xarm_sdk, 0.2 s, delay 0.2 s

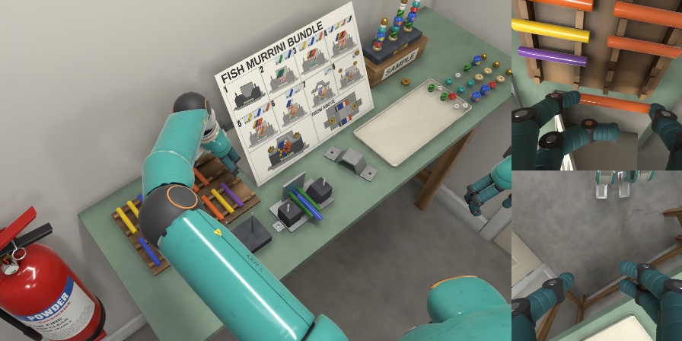R 362 -158 166, 0 0 -100, 0 100 0, 50, tips 0 -34 146, 12 33 147, -12 33 147. L 598 360 68, 15 -25 -96, 78 63 -4, 55, tips 0 67 146, 12 -25 147, -12 15 123. Base. Camera -33 358 933, 57 -6 -82, -11 -99 0
right.set_servo_cartesian([361.9, -158.4, 165.8, 180.0, 0.0, -180.0])
right.set_gripper_position(335)
right.move_thumb(0.0, -34.1, 145.7)
right.move_index(11.5, 32.7, 146.8)
right.move_middle(-11.5, 32.7, 146.8)
left.set_servo_cartesian([597.5, 360.2, 68.0, -177.5, 16.9, 129.7])
left.set_gripper_position(373)
left.move_thumb(0.0, 67.2, 145.6)
left.move_index(11.5, -25.3, 146.9)
left.move_middle(-11.5, 15.0, 122.9)
base.move(0.0, 0.0, 0.0)

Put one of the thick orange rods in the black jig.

right.set_servo_cartesian([361.8, -158.3, 166.0, 180.0, 0.0, -180.0])
right.set_gripper_position(338)
right.move_thumb(0.0, -33.9, 145.7)
right.move_index(11.5, 33.1, 146.9)
right.move_middle(-11.5, 33.1, 146.9)
left.set_servo_cartesian([527.8, 308.3, 85.1, -178.5, 11.5, 129.7])
left.set_gripper_position(269)
left.move_thumb(0.0, 61.3, 147.1)
left.move_index(11.5, -16.1, 144.5)
